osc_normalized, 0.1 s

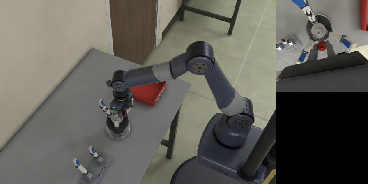R 539 175 159, 0 0 -100, -8 -100 0, 27. Camera 91 885 1315, 29 -57 -77, -89 -46 0

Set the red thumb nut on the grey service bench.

[-0.131, 0.001, -0.035, -0.001, -0.002, -0.163, 1.00]
